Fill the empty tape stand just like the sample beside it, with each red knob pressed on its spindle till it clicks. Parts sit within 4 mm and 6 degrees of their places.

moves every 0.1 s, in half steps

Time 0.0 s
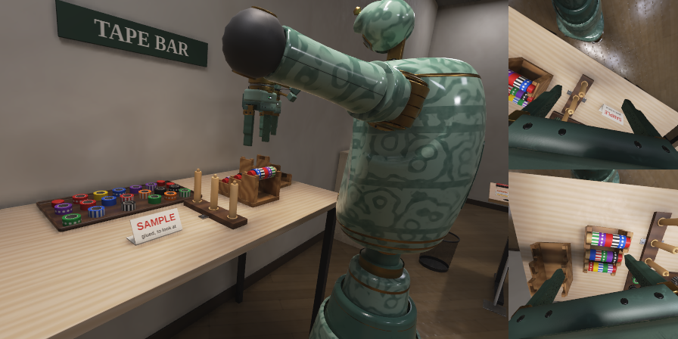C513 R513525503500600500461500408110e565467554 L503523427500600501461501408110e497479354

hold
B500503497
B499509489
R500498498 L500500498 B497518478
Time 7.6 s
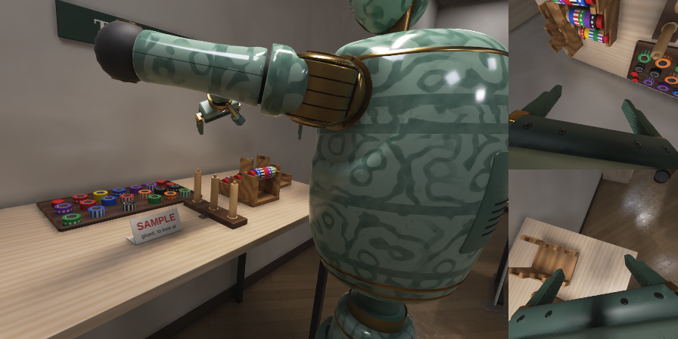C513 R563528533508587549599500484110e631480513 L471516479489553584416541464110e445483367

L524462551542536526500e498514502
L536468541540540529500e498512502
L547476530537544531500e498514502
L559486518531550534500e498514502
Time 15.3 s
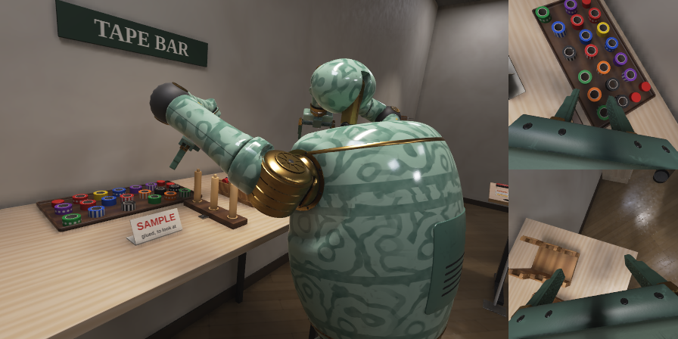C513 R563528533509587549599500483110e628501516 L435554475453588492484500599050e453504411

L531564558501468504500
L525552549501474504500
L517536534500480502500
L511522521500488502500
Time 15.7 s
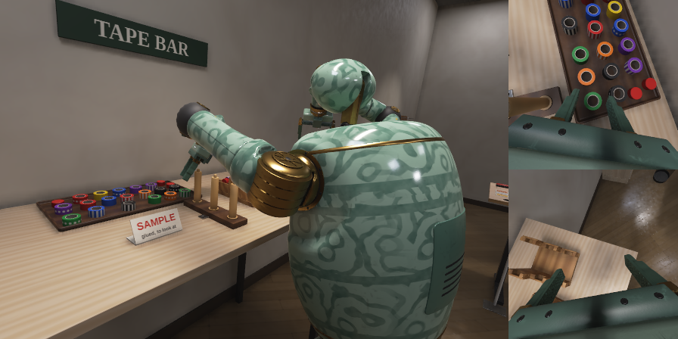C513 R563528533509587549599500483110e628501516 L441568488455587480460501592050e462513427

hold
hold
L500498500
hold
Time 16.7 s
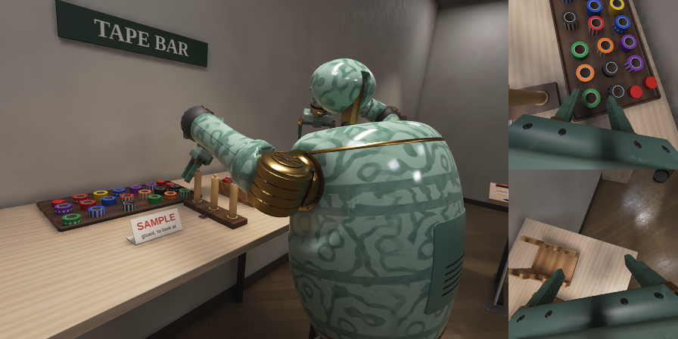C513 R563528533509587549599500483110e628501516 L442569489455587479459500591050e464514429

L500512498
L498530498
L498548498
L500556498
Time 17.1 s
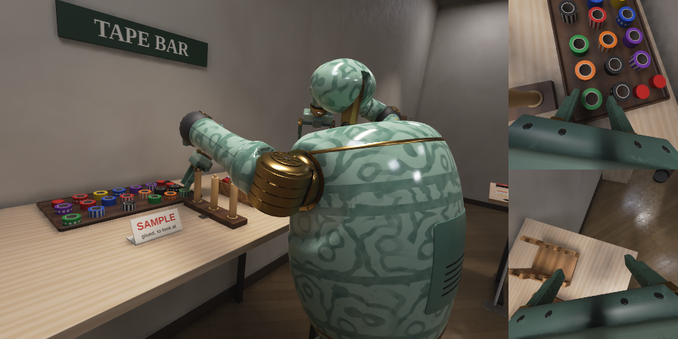C513 R563528533509587549599500483110e628501516 L441577489455587479459500591050e463518429

L500546498
L500530498
L502516498
L502506498500500500487
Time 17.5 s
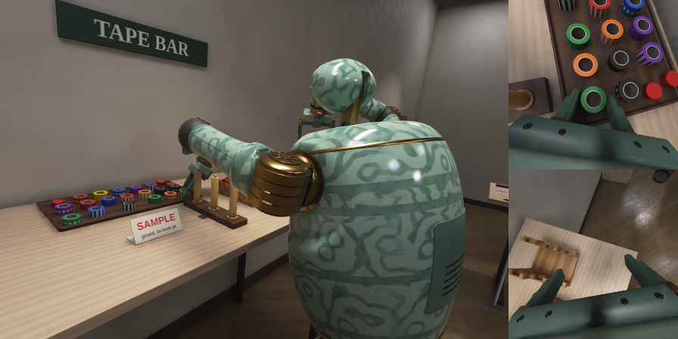C513 R563528533509587549599500483110e628501516 L441583489455587479459500591048e462522429

L500498500
L500496500
hold
L502498498500500500495
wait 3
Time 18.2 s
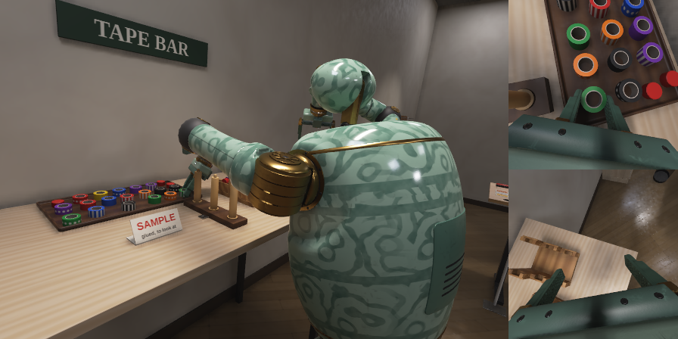C513 R563528533509587549599500483110e628501516 L441583489455587479459500591041e462522429

L500498500
L500490500
L500476500
L500450498
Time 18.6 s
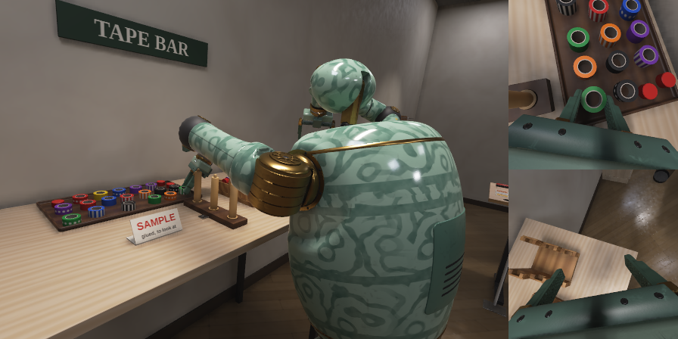C513 R563528533509587549599500483110e628501516 L441579489455587479459500591041e462521429

L502420498
L505398495500498500500
L512390488
L526396472500498500500
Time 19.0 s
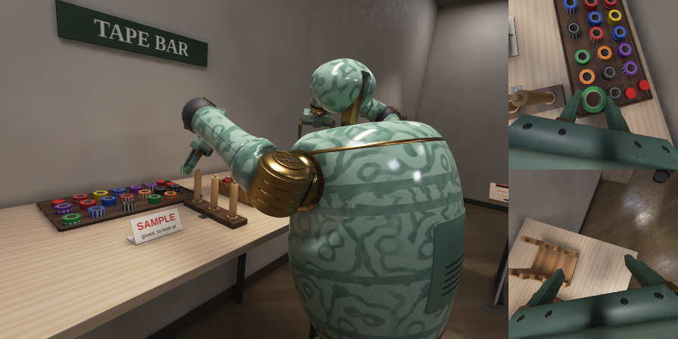C513 R563528533509587549599500483110e628501516 L443558487455587479458500591041e464509427

L544410451500496500500
L559432435
L572454425500496500500
L579466420500494498500
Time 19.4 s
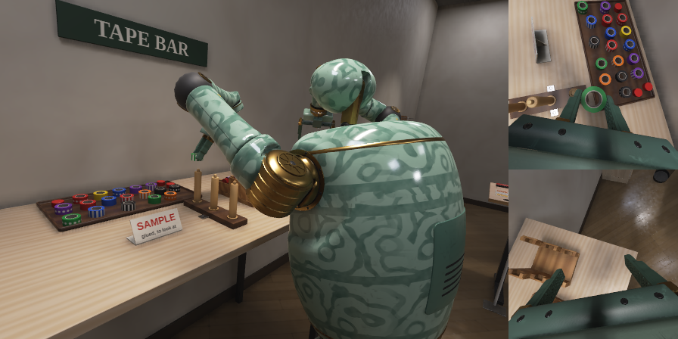C513 R563528533509587549599500483110e628501516 L456545473455587479456499590041e463495416

L581472416498494498500
L581474416498494498500
L581476416
L581484416500494498500
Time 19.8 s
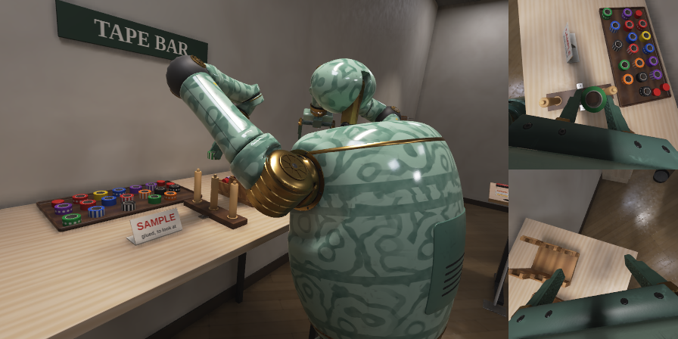C513 R563528533509587549599500483110e628501516 L473540455455587477454499589041e461488406

L581498416e489500479
L574516425498496498500e483518494
L560536439498496498500e483528508
L542540458e488524514
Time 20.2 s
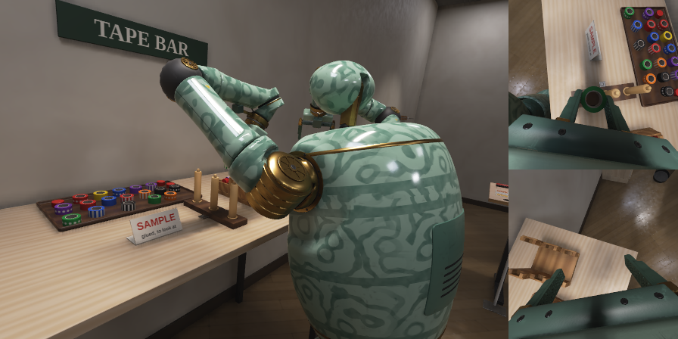C513 R563528533509587549599500483110e628501516 L486544441456586476451499587041e458490404

L527532474e493514509
L514520486500498498500e497508505
L507508493
hold
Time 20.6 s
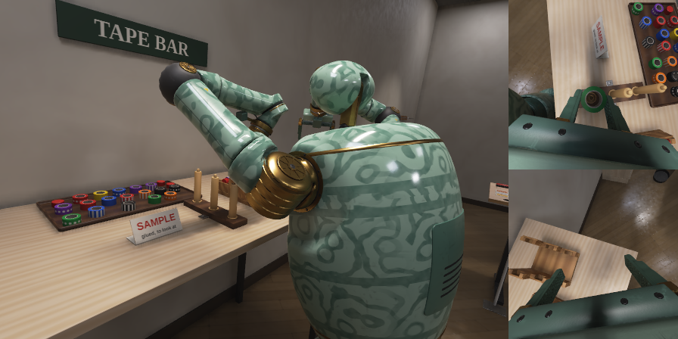C513 R563528533509587549599500483110e628501516 L489548438457587475450500587041e457492406

hold
L500500500
hold
hold
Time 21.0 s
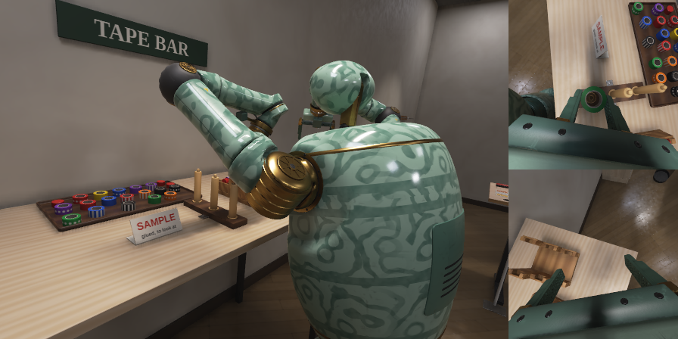C513 R563528533509587549599500483110e628501516 L489548438457587475450500587041e457492406

hold
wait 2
L500512498
L499524496
L499530496
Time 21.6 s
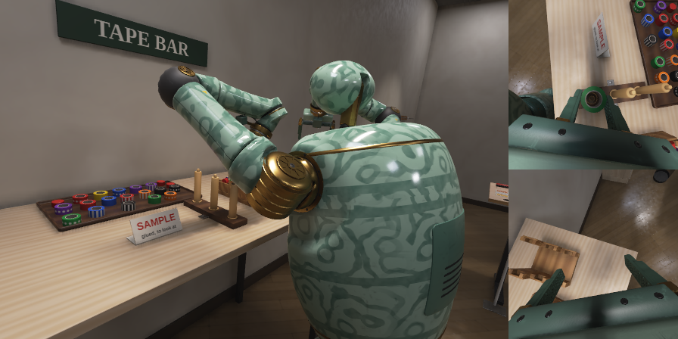C513 R563528533509587549599500483110e628501516 L489551438457587475450500587041e456494407

L500532498
L502540498
L502550498
L502566498
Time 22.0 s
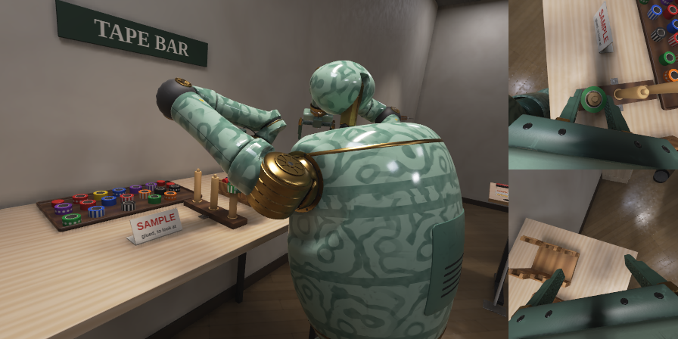C513 R563528533509587549599500483110e628501516 L489561438457587475450500587041e454500410

L502578500
L502576498
L500564498
L502544498
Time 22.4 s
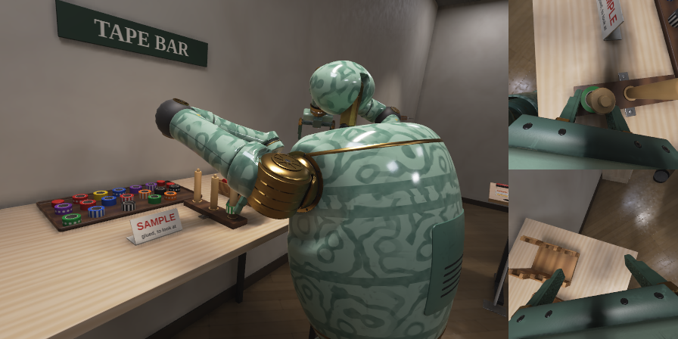C513 R563528533509587549599500483110e628501516 L489576438457587475450500587041e452511415

L502526498
L500512500
L500504500500500500510
L500500500500500500509
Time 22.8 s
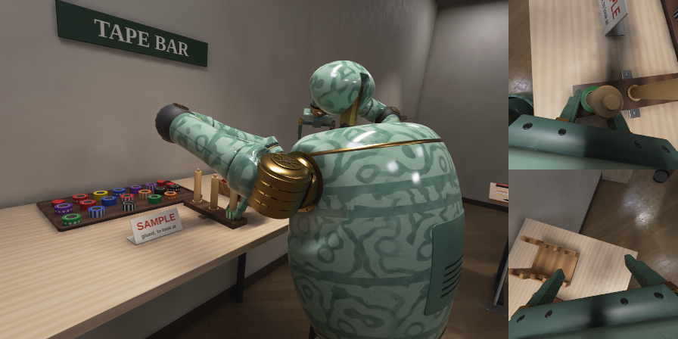C513 R563528533509587549599500483110e628501516 L489579438457587475450500587051e452514416

hold
hold
hold
L502500498
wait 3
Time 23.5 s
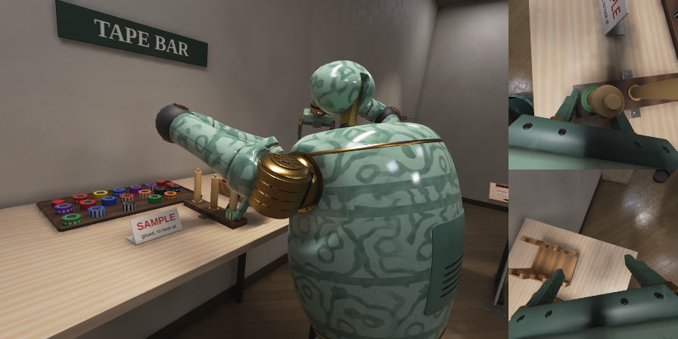C513 R563528533509587549599500483110e628501516 L489579438457587475450500587050e452514416

L502484500
L504462501
L507432505
L509406507
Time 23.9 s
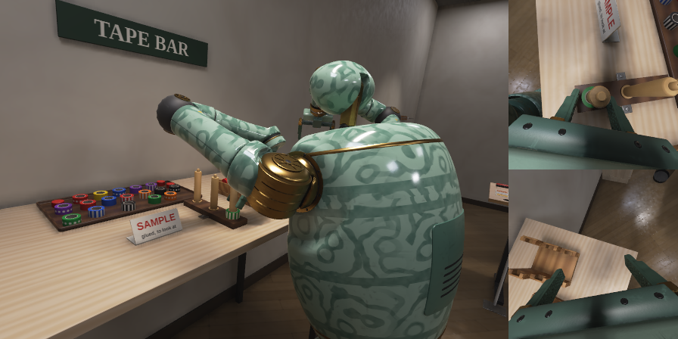C513 R563528533509587549599500483110e628501516 L490569439457587475450500587050e453509415

L505390507
L493386505
L458404502
L421432497
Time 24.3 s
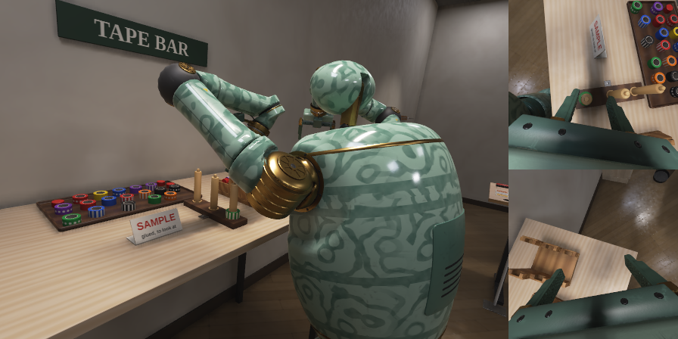C513 R563528533508587549599500483110e628501516 L485547440457587475450500587050e457492405

L396470495
L386502492
L381520491
L380526491
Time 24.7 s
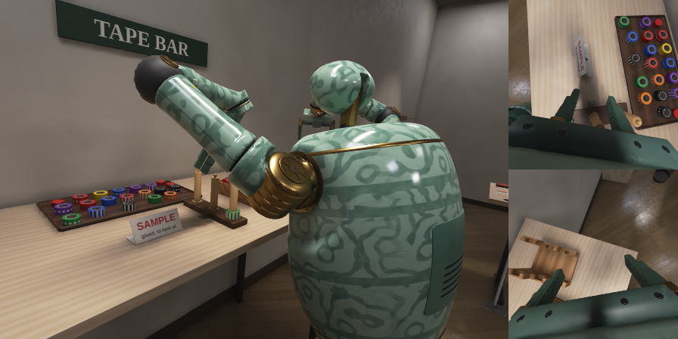C513 R563528533508587549599500483110e628501516 L461548438458587475450501587050e451491390

L381528491
L381528491
L381528489499500504500
L381528489
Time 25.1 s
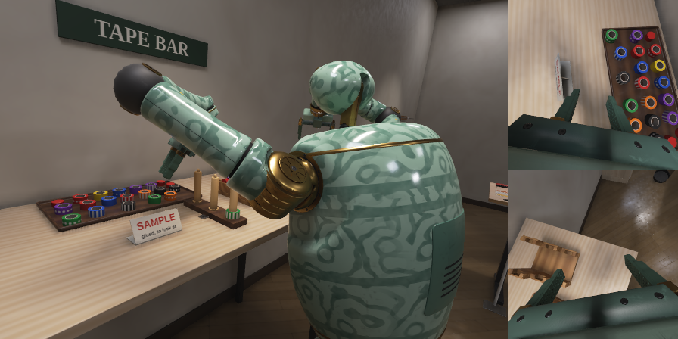C513 R563528533508587549599500483110e628501516 L436553437457587475450500587050e445497381

L381530489
L381530491
L381528491
L383528488
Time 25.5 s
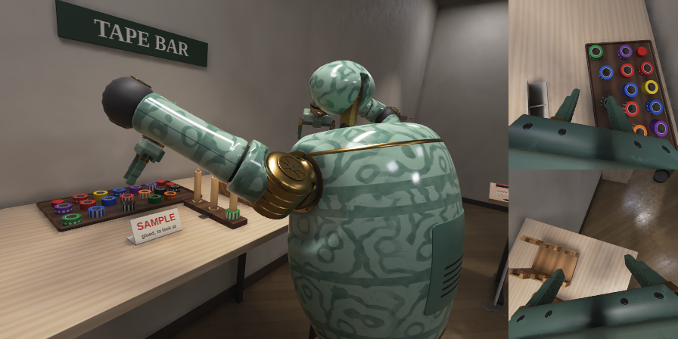C513 R563528533508587549599500483110e628501516 L411559436458587475450500587050e442503378

L383528488
L381528489
L381528489498502502500
L383528490
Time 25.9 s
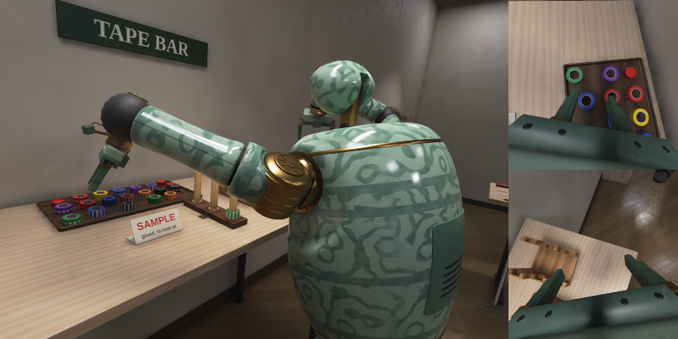C513 R563528533508587549599500483110e628501516 L386565434458587475450501587050e439510381

L396524491
L412520492
L439514495
L463508497
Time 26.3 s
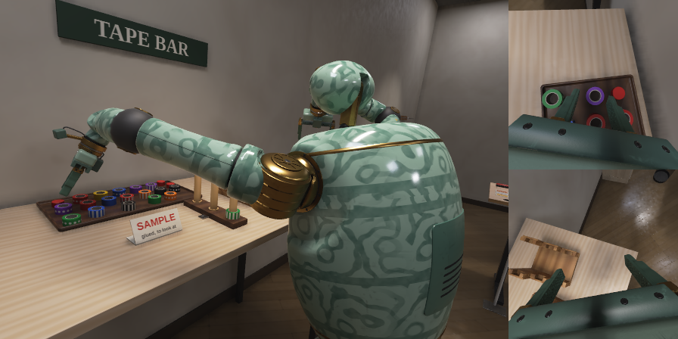C513 R563528533509587549599500483110e628501516 L370568433457587475450500587050e439518390

L482504499
hold
hold
hold
hold
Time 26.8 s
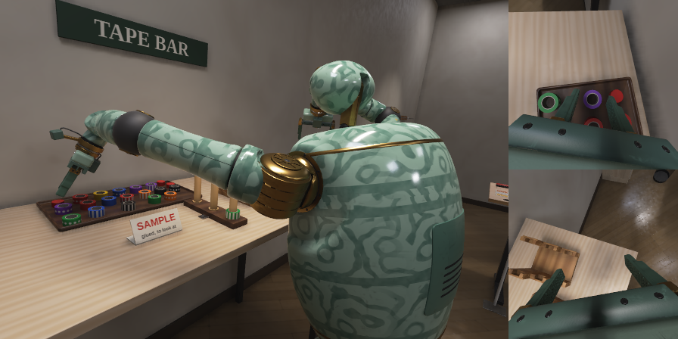C513 R563528533509587549599500483110e628501516 L368569433457587476451500587050e439519391

hold
L500512500
L500528502
L501548504
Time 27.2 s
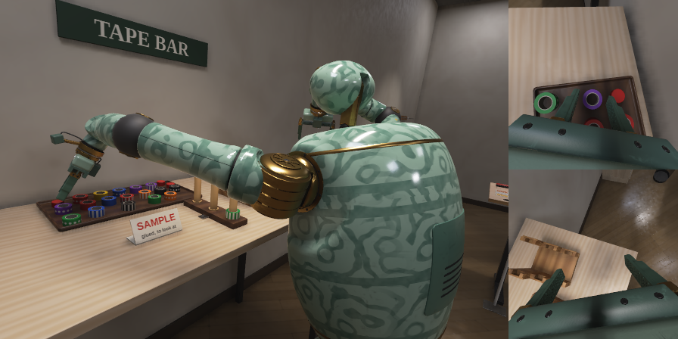C513 R563528533509587549599500483110e628501516 L368573434457587475451500587050e438520391

L501558504
L500548502
L500530500
L500514498
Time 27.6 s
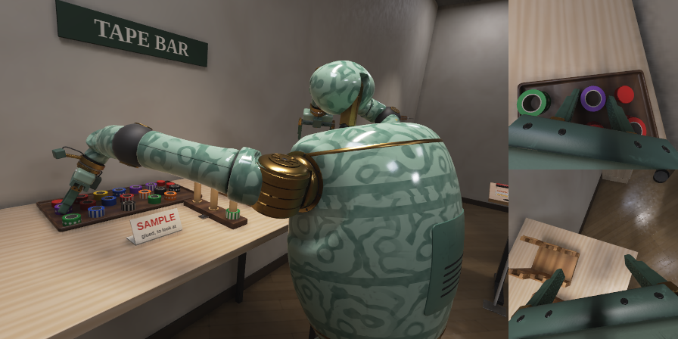C513 R563528533509587549599500483110e628501516 L368582434457587475451500587050e438525392

L500506498500500500487
L502498500
L502496500
hold
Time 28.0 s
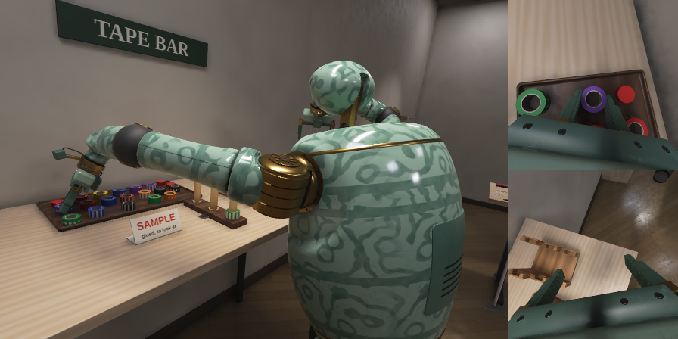C513 R563528533509587549599500483110e628501516 L368583434457587475450500587041e438526392

L500498498
L500498500500500500496
hold
hold
L502498498
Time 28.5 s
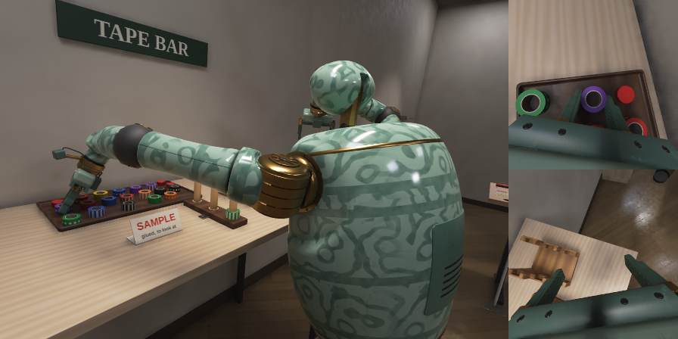C513 R563528533509587549599500483110e628501516 L368582434457587475451500587041e438526393

hold
hold
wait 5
L502480500
L506462499
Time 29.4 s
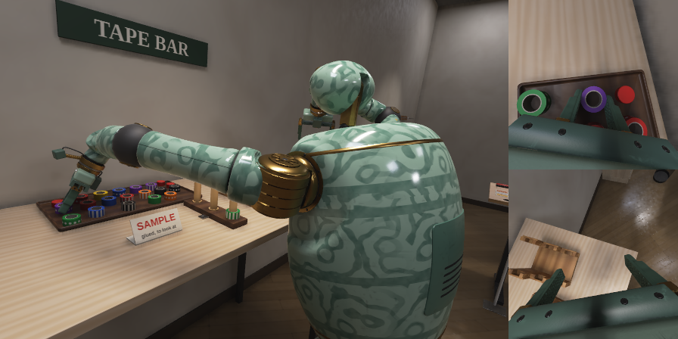C513 R563528533509587549599500483110e628501516 L368581434457587475451500587041e438525392

L528444500
L559436502
L589442503
L610458504
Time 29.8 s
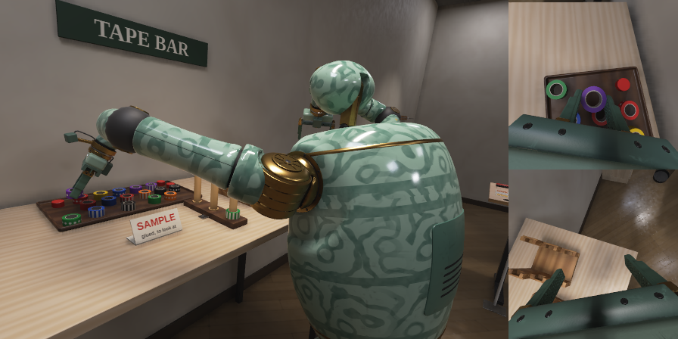C513 R563528533509587549599500483110e628501516 L379569434456586476451500587041e438515384

L618466505
L620468505500498498500
L622466505
L622466505
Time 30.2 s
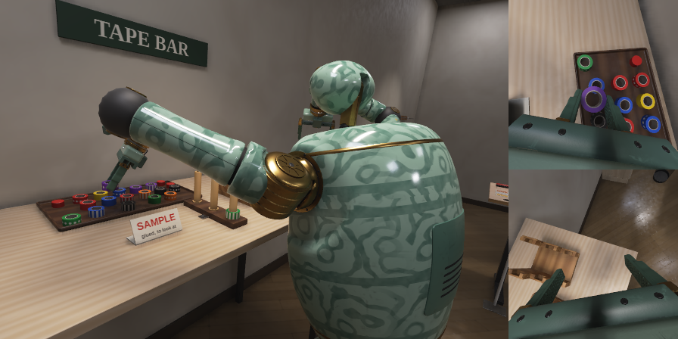C513 R563528533509587549599500483110e628501516 L404562435456586475451500587041e440507378

L620466505
L620466505
L620466505502500498500
L622466505
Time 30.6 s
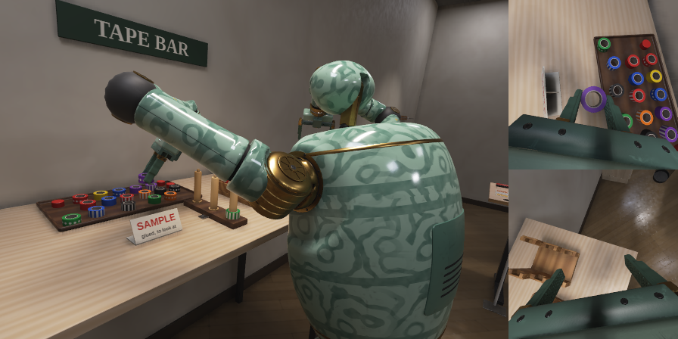C513 R563528533509587549599500483110e628501516 L429555436456586476451499587041e443500378

L622466505
L622466507
L622466507
L622468505
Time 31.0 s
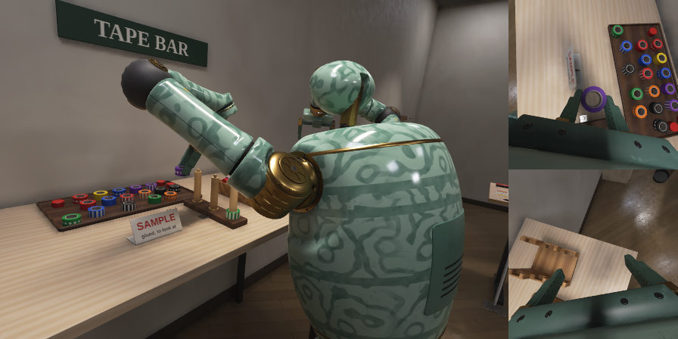C513 R563528533509587549599500483110e628501516 L455548437456586476451499587041e448493385

L622474505
L620482505
L610500504
L593514503
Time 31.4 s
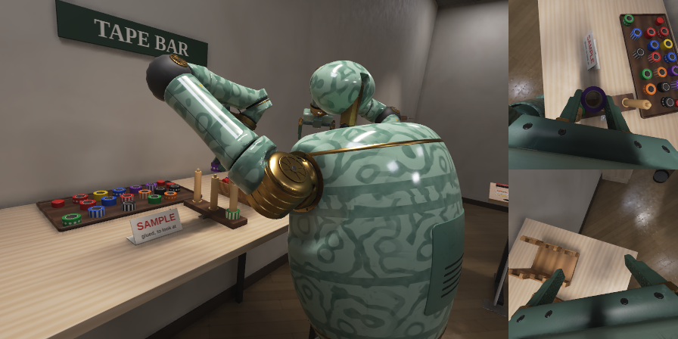C513 R563528533509587549599500483110e628501516 L479545438455586475451499587041e455490398

L567516503
L540512500
L520508499
hold
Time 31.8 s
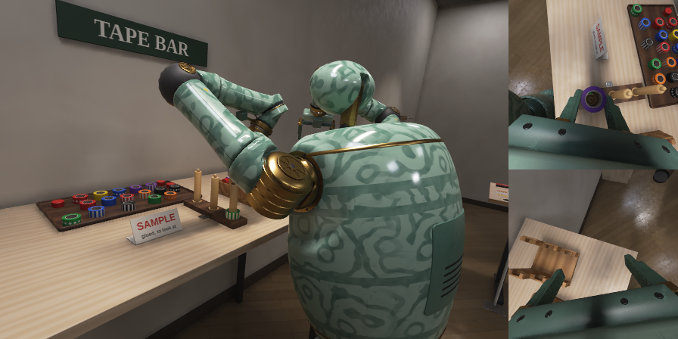C513 R563528533509587549599500483110e628501516 L489548438456586475451500587041e457492406

hold
hold
hold
L502512500
L502526500
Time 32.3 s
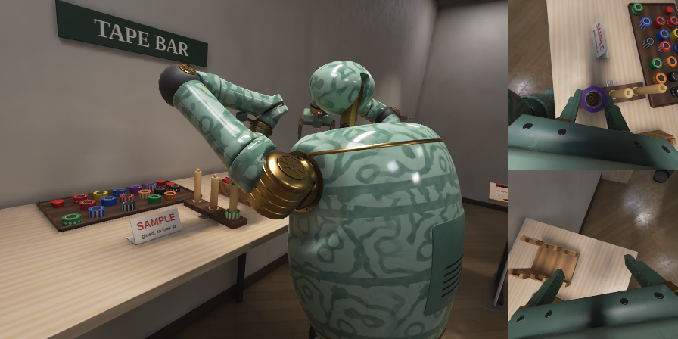C513 R563528533509587549599500483110e628501516 L489549438456586475451500587041e457493406

L502534498
L502538498
L502550498
L502564498
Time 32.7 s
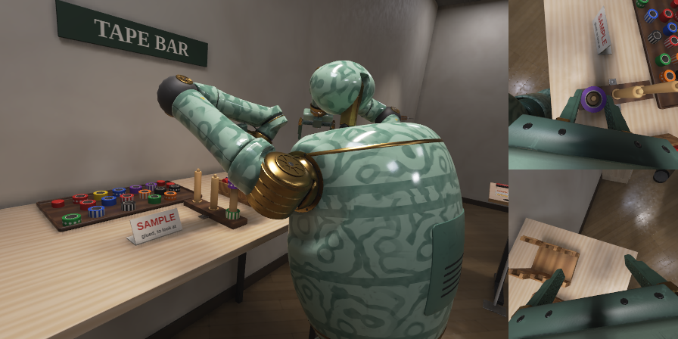C513 R563528533509587549599500483110e628501516 L489558438456586475450500587041e455500410

L502572500
L502572500
L502554498
L502532498
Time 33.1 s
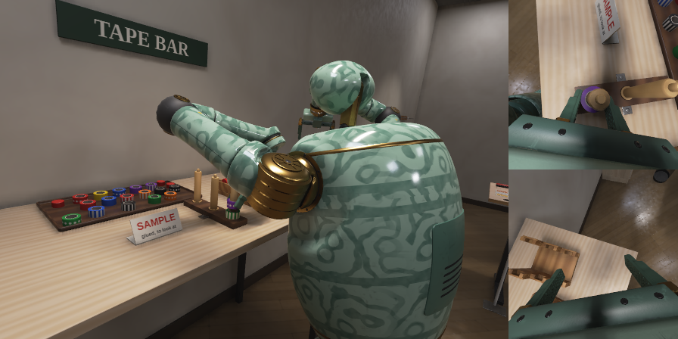C513 R563528533509587549599500483110e628501516 L489572438456586475451500587041e453510415

L502514498
L500504500500500500510
hold
hold
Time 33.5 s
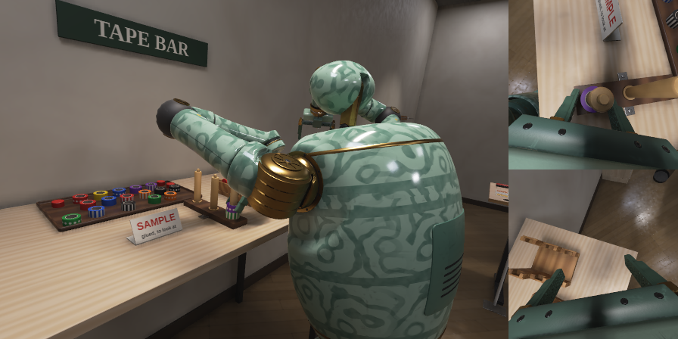C513 R563528533509587549599500483110e628501516 L489574438456586475451500587051e452511415

hold
hold
hold
L502484500
L504462501
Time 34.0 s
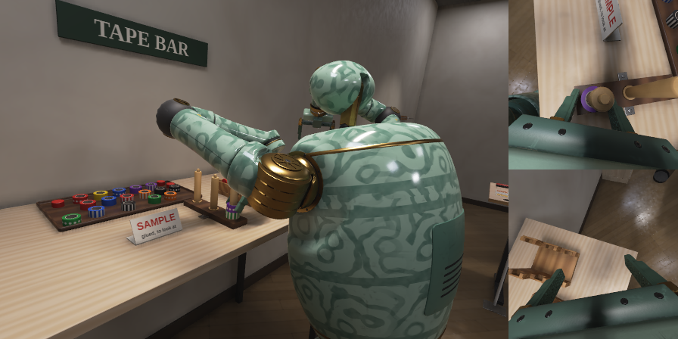C513 R563528533509587549599500483110e628501516 L489573438456586475451500587051e452511415

L508430503
L511404505
L503388508
L489386508500498500500
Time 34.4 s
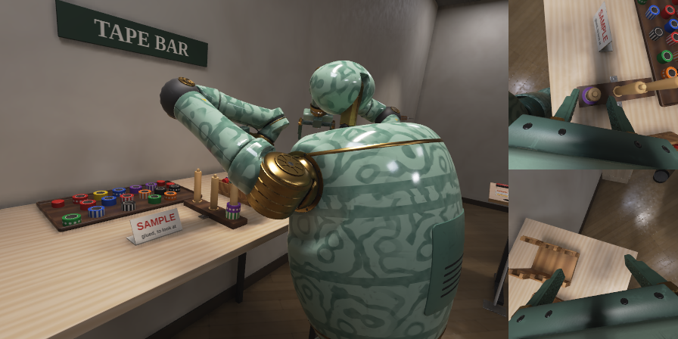C513 R563528533509587549599500483110e628501516 L491555439456586475451500587051e456497410

L452408507500496500500
L416442506500496500500
L391484503500494500500
L381514501
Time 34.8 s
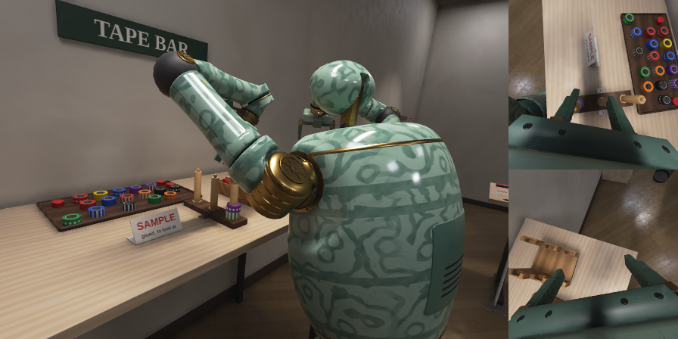C513 R563528533509587549599500483110e628501516 L476542441458587474448500585051e456488397

L379530501500496502500
L381534499500494502500
L383536499500494502500
L383536499500496502500
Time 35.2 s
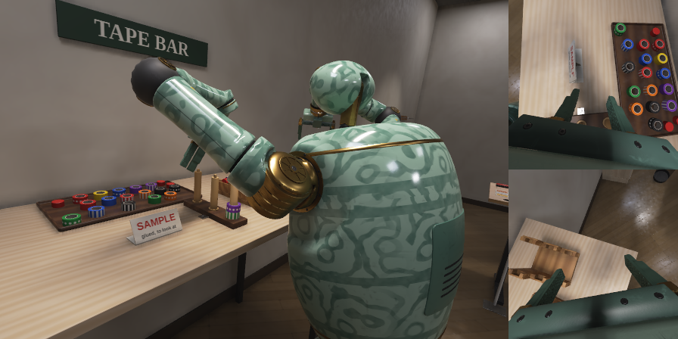C513 R563528533508587549599500483110e628501516 L451548441459587473444500583051e449493388

L381536499498496502500
L381536499498496502500
L381538499500496502500
L381536499500494502500
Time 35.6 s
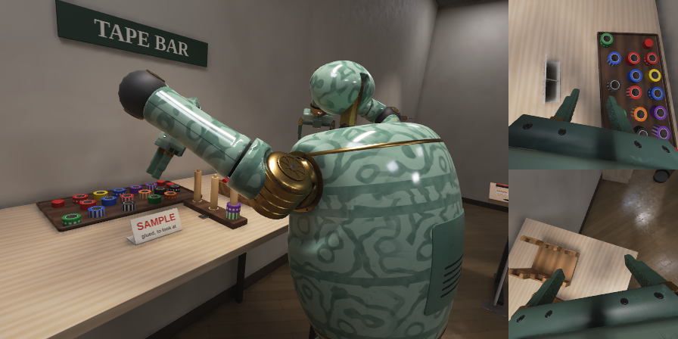C513 R563528533508587549599500483110e628501516 L426555442461587471442501581051e444500386

L381536499
L383536501501496504500
L383536499501494504500
L383536499
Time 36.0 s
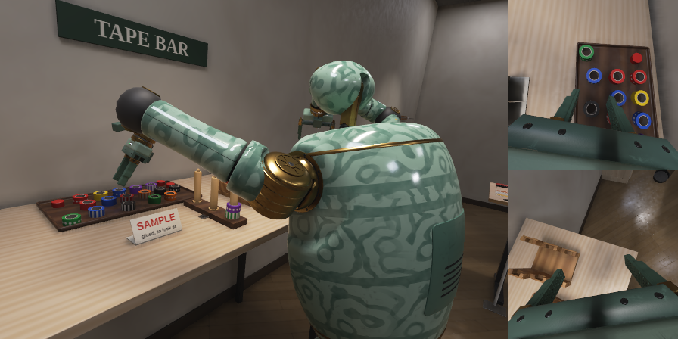C513 R563528533508587549599500483110e628501516 L401563443462587470438500578051e442508390

L395532499498498502500
L411526499498496502500
L437518499
L462512499
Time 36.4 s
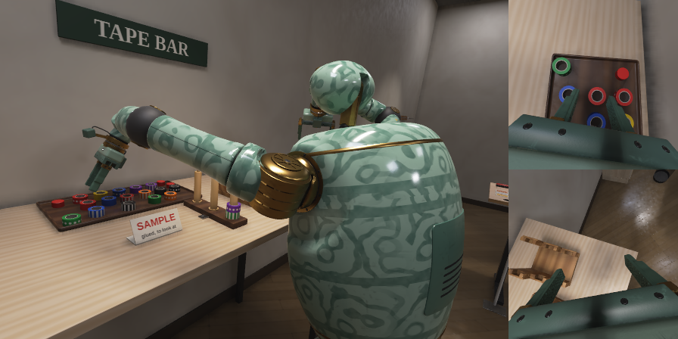C513 R563528533509587549599500483110e628501516 L382568443463587468436501577051e442517400

L482506499
hold
L500500500500500502500
hold
